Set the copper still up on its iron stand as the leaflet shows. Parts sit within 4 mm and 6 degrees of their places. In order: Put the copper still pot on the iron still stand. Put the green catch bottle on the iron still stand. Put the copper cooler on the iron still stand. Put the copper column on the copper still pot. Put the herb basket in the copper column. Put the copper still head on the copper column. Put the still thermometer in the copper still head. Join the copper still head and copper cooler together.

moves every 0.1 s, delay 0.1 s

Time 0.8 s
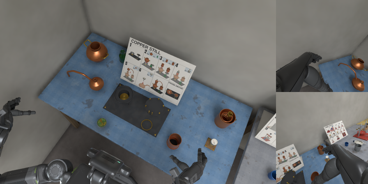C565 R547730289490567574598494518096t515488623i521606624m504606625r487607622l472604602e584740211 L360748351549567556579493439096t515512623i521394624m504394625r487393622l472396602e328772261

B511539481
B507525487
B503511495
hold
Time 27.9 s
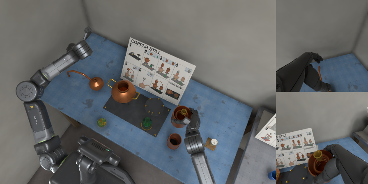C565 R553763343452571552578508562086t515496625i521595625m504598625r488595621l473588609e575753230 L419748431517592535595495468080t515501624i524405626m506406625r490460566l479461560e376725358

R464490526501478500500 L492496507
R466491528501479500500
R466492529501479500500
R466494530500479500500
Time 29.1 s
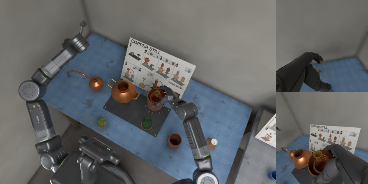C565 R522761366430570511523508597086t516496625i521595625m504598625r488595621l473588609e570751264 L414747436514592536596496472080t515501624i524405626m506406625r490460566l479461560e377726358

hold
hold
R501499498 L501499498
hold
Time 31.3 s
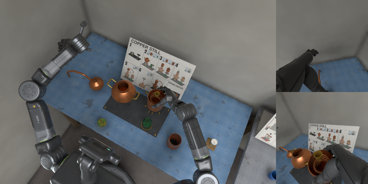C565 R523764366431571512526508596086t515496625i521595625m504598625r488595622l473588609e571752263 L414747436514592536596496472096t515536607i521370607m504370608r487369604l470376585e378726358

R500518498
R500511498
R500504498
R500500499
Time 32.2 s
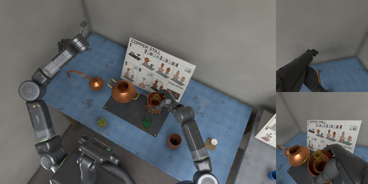C565 R523772366431571512526509596086t515496625i521595625m504598625r487595621l473588609e572756263 L414747436514592536596496472096t515536607i521371607m504370609r487370605l470377586e378726359

Rt500499499i500502500m500502500r500502500l500502500 Lt500489507i500512509m500511508r500511509l501504504
Rt500499499i500502500m500502500r500503500 Li500505504m500506504r500506504l500503503
Rt500498499i500502500m500503500r500503500l500503499 Lt500496502i500504502m500504502r500504502
Rt500491497i500510499m500511498r500511499l500509496 Lt500501500i500504502
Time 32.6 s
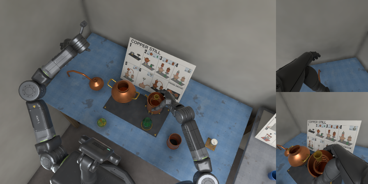C565 R523772366431571512526508596091t515493623i521598625m504600625r487597621l473590609e572756262 L414747436514592536596496472096t515522618i521384619m504384620r487383616l472386595e378726359

R501497499t497487495i500514496m500512497r500514497l500512495 Lt500493502i499510504m500506502
R508490497t500489496m500509497r500512497l500512494 Lt500503498i499500500m500501500
R518481494500501500500i500504497l499512493 Lt500498500i500499499
R529473489500504499500t502499500i500505497e502490488 Lt500502499i500495498m500497499
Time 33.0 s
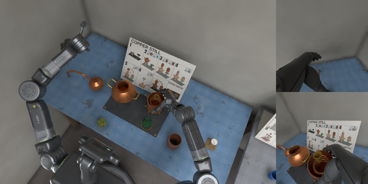C565 R524771366431571512526509596096t514481619i521609623m504612623r487611619l473602604e572755262 L414747436514592536596496472096t515518619i521391622m504388622r487385617l472388597e378726359

R535473481500507499500t501502501e504488478 Lt502500500
R533488468501512498500 Lt500501500
R528506456501516498500i501505497
R522520449501518498500
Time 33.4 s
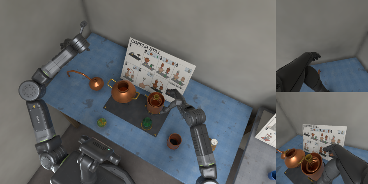C565 R536762360433572518534508594096t515481619i520610622m504612622r487613618l472610599e574752254 L414747436514592536596496472096t516520618i521386620m504386621r487385617l472388597e378725358

R519523448500519498500
R518525448500519497500
R517525449500518497500
R517526449500518497500
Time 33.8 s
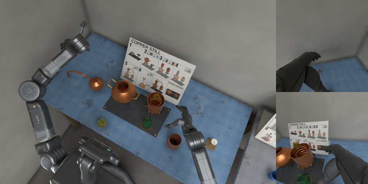C565 R544771341442574535557506582096t515481619i521610622m504612622r487613618l472610599e576757230 L414747435514592536596496472096t515520618i521386620m504386621r487385617l472388597e378726359

R517526449499518498500i500504498
R517525450499518498500
R516526452499518497500
R510527464499516497500
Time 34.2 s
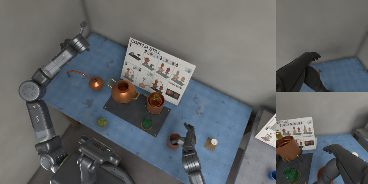C565 R552781322455575548576503565096t515481619i521611622m504612622r487613618l472610599e572764207 L414747435514592536596496472096t515520618i521386620m504386621r487385617l472388597e378726359

R504527477499513498500
R501518490
R500507497500503500500
hold
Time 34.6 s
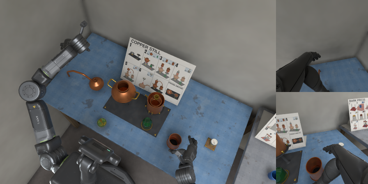C565 R555791312466577555586502551096t515481619i521611622m504612622r487613618l472610599e567768196 L414747435514592536596496472096t515520618i521386620m504386621r487385617l472388597e378726359

hold
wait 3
L498498499
hold
Ri500503498
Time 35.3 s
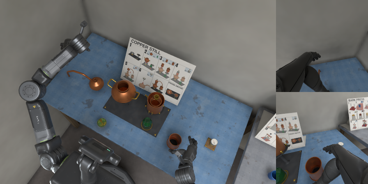C565 R555792312466577555586502551096t515481619i521611622m504612622r487613618l472610599e567768196 L414747435514592536596496472096t515520618i521386620m504386621r487385617l472388597e378726359

hold
hold
R495506505t500505503i500491503m500494503r500494503l500493505
R491514510t500510505i500491503m500489503r500489503
R489520514500499500500t500504501i500495502m500499500r500492503
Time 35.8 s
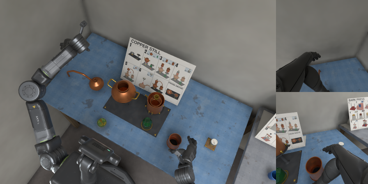C565 R554793313466577555586502551096t515483621i521604625m504610624r487610620l472606601e567768197 L414747435514592536596496472096t515520618i521386620m504386621r487385617l472388597e378726359

R490520514t500517504i500492502m500496501r500495501l501496502
R491518513t500502501i500502499m500497501l501499501
R492515511t500498500m500498501
R494509507t500495499m500497500
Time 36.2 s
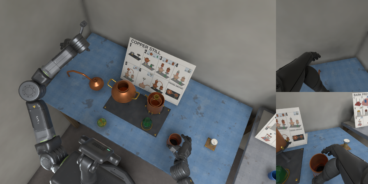C565 R551801319466577554586502551092t515494625i521597627m504603625r487602622l472602604e570767203 L414747435514592536596496472096t515520618i521386620m504386621r487385617l472388597e378726359

Rt500501500m500498500l500499500
hold
hold
hold
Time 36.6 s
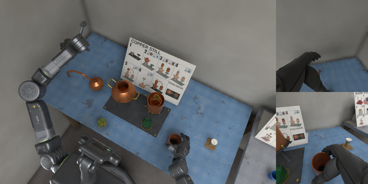C565 R550803320466577555586502551094t515492624i521601625m504601625r487602622l473598606e571767206 L414747435514592536596496472096t515520618i521386620m504386621r487385617l472388597e378725359

R500500500t500506500i500494500m500494500r500495500l499495502
R500501500t500512500i500489500m500489500r500489500l499490503
R500501500499500499500t500512500i500489500m500488500r500488500l499488503
Rt500512500i500489500m500488500r500488500l500489500
Rt500512500i500489500m500488500r500488500
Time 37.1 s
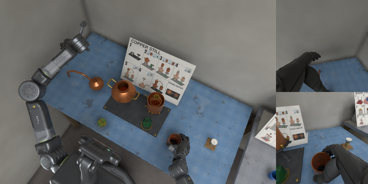C565 R550803320466577554586502551073t515503624i521591625m504592625r487593622l473585610e571767206 L414747435514592536596496472096t515520618i521386620m504386621r487385617l472388597e378726359

Rt500512500i500489500m500488500r500488500l500497498
Rt500504500i501500500m500499500r500496500l499505499
Rt500514500i500497500m500499500r500499500
Rt501524498i500493500m500497499
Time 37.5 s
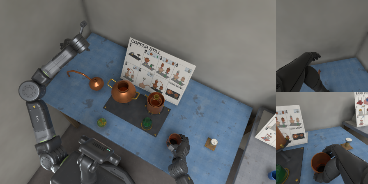C565 R550803320467577554586501551064t516506624i521584626m504585626r487581622l473581609e572767207 L414747435514592536596496472096t515520618i521386620m504386621r487385617l472388597e378726359

R499497499t501526497i499490499m500494499r500497500
R496486500500499500500i499488499m500492499l500499500
R491473501500497500500t500523497
R479461503501493500500i500487499m501491499r501496499
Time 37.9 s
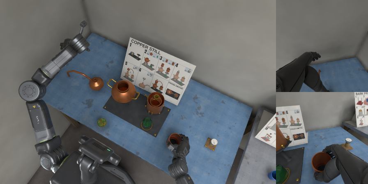C565 R549801320466577553586502552062t516509625i521585625m503587626r487583622l472583609e572767207 L414747435514592536596496472096t515520618i521386620m504386621r487385617l472388597e378726359

R467457504500490500500e506485519
R457455506500488500500e507481527
R454458508500488499500e508477532
R452461509500488499500
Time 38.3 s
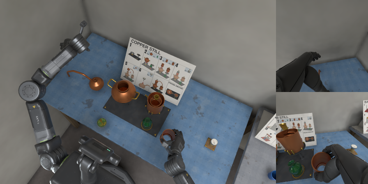C565 R537785322460577549578501562062t516509625i521585625m504587626r487582622l472583609e573762213 L414747435514592536596496472096t515520618i521386620m504386621r487385617l472388597e378725358

R451463511500488500500
R451465515499488500500
R451468519499488500500
R452470525500488500500e493468553
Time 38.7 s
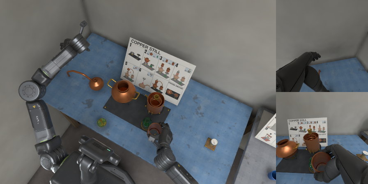C565 R518772327453578541567502574062t516509625i521585625m504587626r487582621l472583609e575753228 L414747435514592536596496472096t515520618i521386620m504386621r487385617l472388597e378726359

R453474529500488500500
R455478535500488500500
R456482539500488500500
R460485543500488500500e481486554
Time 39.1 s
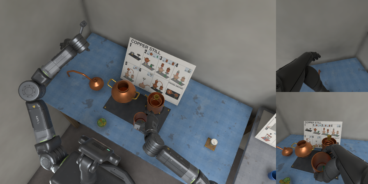C565 R500763339447579532555502584062t516509625i521585625m504587626r487582621l472583609e572741249 L414747435514592536596496472096t515520618i521386620m504386621r487385617l472388597e378725358

R463485546501488500500e477488552
R468485549501488499500e475492550
R473486552501489500500e474498549
R479487555501489500500e473503547
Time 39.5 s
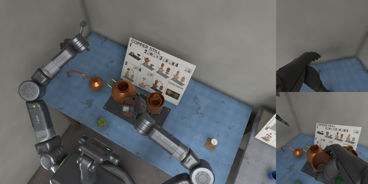C565 R485757357444579523540502591062t516509625i521585625m504587626r487582621l472583609e563736270 L414747436514592536596496472096t515520618i521386620m504386621r487385617l472388597e378726358

R484487557501489500500e471505545
R489489559501488499500t499524497e468507544
R491491557501489500500
R494500549501490500500
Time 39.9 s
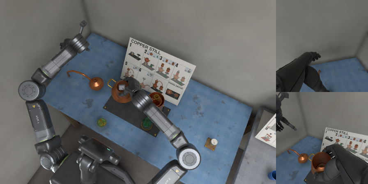C565 R478753379441580514525502597062t515509625i521585625m504587626r487582621l472583609e552737287 L414747436514592536596496472096t515520618i521386620m504386621r487385617l472388597e377725358

R496506540501492500500
R499506523
hold
R502498499
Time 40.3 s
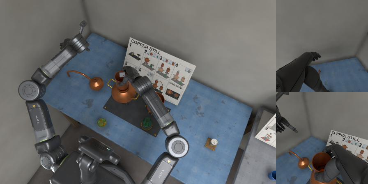C565 R476756392440580508516502599062t515509625i521585625m504587626r487582621l472583609e541742299 L414747436514592536596496472096t515520618i521386620m504386621r487385617l472388597e377725358

hold
hold
hold
hold
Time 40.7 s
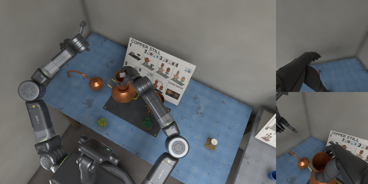C565 R477755392440580509517501599062t515509625i521585625m504587626r487582621l472583609e541742299 L414747436514592536596496472096t515520618i521386620m504386621r487385617l472388597e377725358

R501498498
hold
hold
R501498498
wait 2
R500511498500499500500t501524497i499488499
R500521498
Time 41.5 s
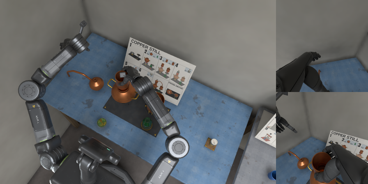C565 R477755392440580509517501599062t515509625i521585625m504587626r487582621l472583609e541742299 L414747436514592536596496472096t515520618i521386620m504386621r487385617l472388597e377725358

R500522498
R500510498
R500501498
hold
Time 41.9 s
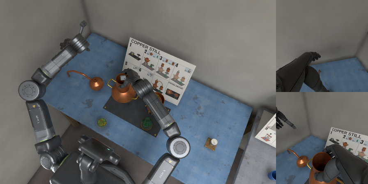C565 R477762392440579509516501599062t515509625i521585625m504587626r487582621l472583609e543746299 L414747436514592536596496472096t515520618i521386620m504386621r487385617l472388597e377725358

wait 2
Rt501518499i499491500m501494499r501498500
Rt500506500i500497500m500498500r500499500
Rt500499500i500501500m500501500r500501500l500501500
Rt500499500i500501500m500501500r500501500l500502500
Rt500499500i500502500m500502500r500502500l500503500
R501497498t500498500i500502500m500503500r500503500l500503500
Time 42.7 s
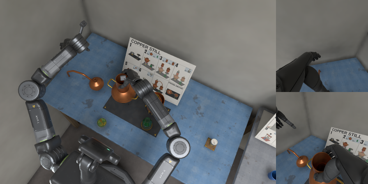C565 R477762392440580509516501599066t515506625i521586625m504588626r487584621l472584609e543746299 L414747436514592536596496472096t515520618i521386620m504386621r487385617l472388597e377725358

R508488497t500494500i500506500m500506500r500508500l500506500
R517476495t500489500i500510500m500510500r500513500l501510497e503491494
R523465488500499501500t500488500i500512500m500512500r500513500l501511496e507487489
R521461478500497501500m500507500r500510500l500509496
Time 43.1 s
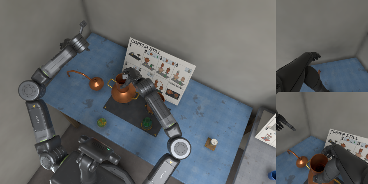C565 R480757391440580509516501599083t515498625i521595626m504596626r487594622l473593608e544745298 L414747436514592536596496472096t515520618i521386620m504386621r487385617l472388597e377725358

R507465463500494501500i500504500l499507497
R492475452500492500500l499505498
R480488446500492501500e519497479
R475500446500492501500e518499480
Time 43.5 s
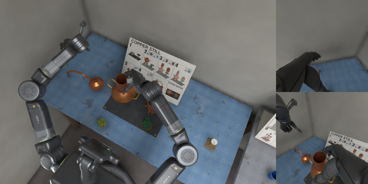C565 R482746377439579504508501600094t515493624i521601625m504601626r487601622l472600605e549740291 L414747436514592536596496472096t515520618i521386620m504386621r487385617l472388597e377725358

R473518454500492501500
R473534463500492501500
R475547476500492501500
R476553482500492501500
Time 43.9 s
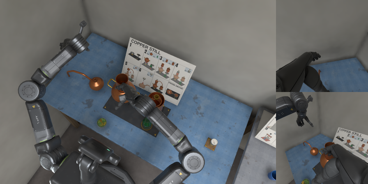C565 R472754361438578498498501600094t515493624i521601626m504601626r487601622l472600605e556742285 L414747435514592536596496472096t515520618i521386620m504386621r487385617l472388597e377725358

R477554486500492501500e504528506
R477555486500492502500e503528506
R478555486500492502500e501528507
R478554485500492501500
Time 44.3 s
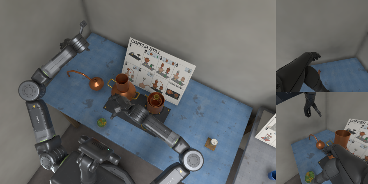C565 R463775355437577492488501599094t515493624i521601626m504601626r487601622l472600605e558753287 L414747436514592536596496472096t515520618i521386620m504386621r487385617l472388597e378725358

R479547487500493501500
R481536490500495501500
R487522494500497500500
hold
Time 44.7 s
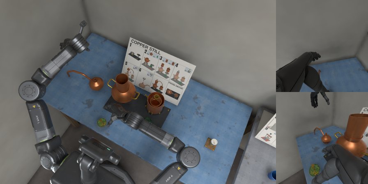C565 R455792351437576486479501598094t515493624i521601626m504601626r487601622l472600605e557763290 L414747436514592536596496472096t515520618i521386620m504386621r487385617l472388597e378726358

hold
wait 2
Rt500499500i499501500m500494499r500499500
Rt500498499i498502499m500471493r500481499l501493503
R500499498t500497499i496503499m501449472r501451484l503466503
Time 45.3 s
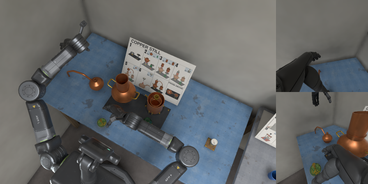C565 R454793351437577486479501598093t515492624i521602625m504600625r487601622l472600605e556764291 L414747436514592536596496472096t515520618i521386620m504386621r487385617l472388597e378726358

Rt500497499i495503499m502452457r502444459l507442483
Rt500497499i498504498m501473461r502461448l506450458
Ri498503498m501492476r501486465l503476453
Ri499502500m501498493r501498487l500497470
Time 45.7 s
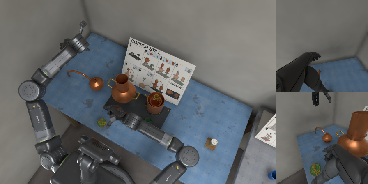C565 R454793350437577486479501598070t515489623i516604624m505545585r489542584l478542590e556764291 L414747436514592536596496472096t515520618i521386620m504386621r487385617l472388597e378726358

Rm500499495r501500498l500501490
Rm500500497r501500498
Rr500500496l501500499
hold
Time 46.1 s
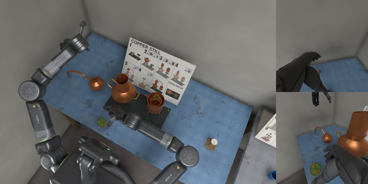C565 R454793350437577486479501598072t515488623i516606623m506543575r490540570l479539561e556764291 L414747436514592536596496472096t515520618i521386620m504386621r487385617l472388597e378726358

Rl500500499
R500500499t500508502i500492502
R496504498t500513502i500485502
R491510497501499501500t500516501i500482501
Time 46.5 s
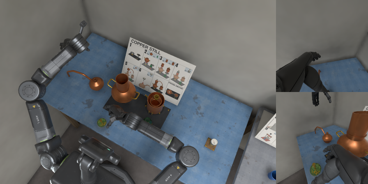C565 R454793351437577486479501598066t515491624i516601625m506544574r490540567l479539560e556764291 L414747436514592536596496472096t515520618i521386620m504386621r487385617l472388597e378726358

R487515496t500512500i500487500
R486516496t499510500i499488500
R487515496t499511500i499487500
R488513496t500513500i500488500e493505506
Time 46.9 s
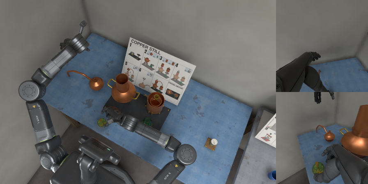C565 R449799350437576486478500598041t515507625i515583625m506544574r490540567l479539560e554767293 L414747436514592536596496472096t515520618i521386620m504386621r487385617l472388597e378726358

R493508496t500511500i500489500
R497502497t500509500i500495500
Rt500504500i500499500
Rt501504499i501494499m500500499r500501499
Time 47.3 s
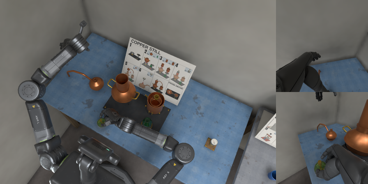C565 R447802349437576486478500598022t514520625i515571625m506544574r490540567l479539560e553769294 L414747436514592536596496472096t515520618i521386620m504386621r487385617l472388597e377725358

Rt501501500i500499500m500499500
R500499499t500503500i500498500m500499500
Rt500501500m500500501
R499500499500501500500t500505500i500496500
R499501499t500505500
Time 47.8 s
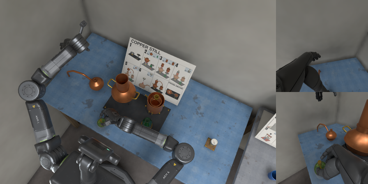C565 R447802349437576486478500598017t515524624i516569625m506543574r490541566l479539560e553769294 L414747436514592536596496472096t515520618i521386620m504386621r487385617l472388597e378725358

Ri500496500
Rt500504500i500496500
Rt500504500i500496500
Rt500504500i500496500
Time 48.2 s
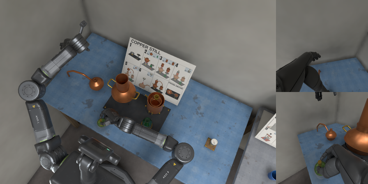C565 R446803349437576486479500598009t515529624i516564625m506543575r490541566l479539560e552769295 L414747436514592536596496472096t515520618i521386620m504386621r487385617l472388597e378725358

Rt500504500i500496500
Rt500504500i500496500
Rt499504500i500495500
Rt500501500i500498500
